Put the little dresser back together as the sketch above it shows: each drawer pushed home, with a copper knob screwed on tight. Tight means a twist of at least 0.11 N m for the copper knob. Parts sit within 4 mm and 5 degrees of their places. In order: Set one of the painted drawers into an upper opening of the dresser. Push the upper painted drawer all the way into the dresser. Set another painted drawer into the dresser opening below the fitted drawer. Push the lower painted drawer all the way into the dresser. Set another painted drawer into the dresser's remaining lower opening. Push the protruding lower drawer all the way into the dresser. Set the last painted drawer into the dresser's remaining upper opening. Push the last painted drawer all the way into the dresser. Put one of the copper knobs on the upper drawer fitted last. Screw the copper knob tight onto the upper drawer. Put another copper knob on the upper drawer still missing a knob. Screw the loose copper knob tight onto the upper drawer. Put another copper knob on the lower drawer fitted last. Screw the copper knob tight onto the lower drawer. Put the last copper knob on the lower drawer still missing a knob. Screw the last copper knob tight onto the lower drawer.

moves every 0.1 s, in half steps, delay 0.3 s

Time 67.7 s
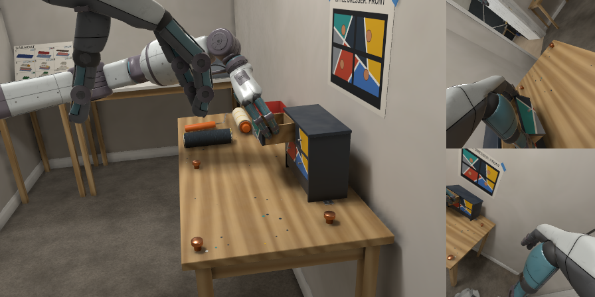C522 R472529364500600500599500511119t521486652i530630654m506630655e402529269 L520591513541591508482499598097t521501655i529383656m506384655e390561555

L522504507e523492484
L532506509e530494476
L544508510
L547510509
L542510508
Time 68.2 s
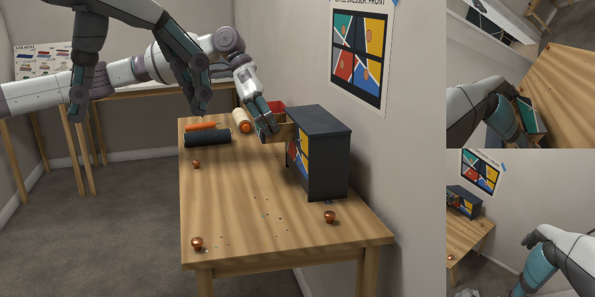C522 R472528364500600500599499511119t521486652i530630654m506630655e402529269 L523590514542590505489499599096t522501655i530383656m506385655e393560552

L529508507
L516508505
hold
hold
Lt499487501i500509501m500505500
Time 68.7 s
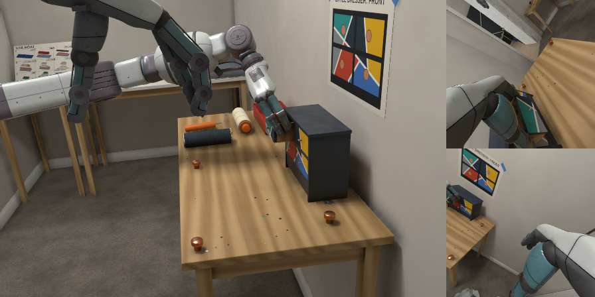C522 R472528364500600500599499511119t521486652i530630654m506630655e402529269 L531590515542591505490499599096t522501655i530383656m506385655e401559545

L507508504499500502500t501500500i500501500m500501500
Lt500501500i500499500m500499500
L507508504502500501500
Lt499500500i500499500m500499500
L498504503m500499500
L477504499t500503499i499500501m500495500
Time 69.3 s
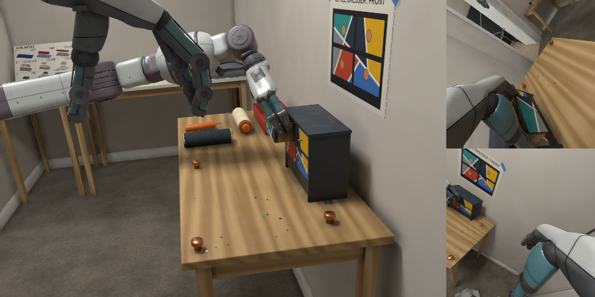C522 R472528364500600500599500511119t521486652i530630654m506630655e402529269 L531591515542591505490500600101t523504654i531381655m507384655e401559544

L452502497t499507498i499493499m499488499
L425498494498498499500t500509497i499492498e430506567
L412498500t500507498
L423508531499490490500i500497499m500498500
L448518564502480482500t500501500i500499500
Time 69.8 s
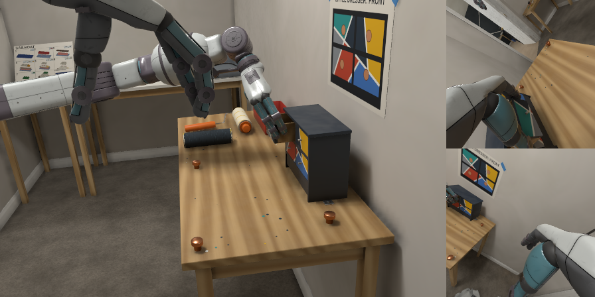C522 R473529364500600501599500511119t521486652i530630654m506630655e402529269 L525591515542591506490498599113t522509653i530376655m506375655e397560548

L467524579501476479500t500499501
L479522572502480482500e428512541
L505516551502486487500e466504519
L531510530e508500495
L549504513501498498500
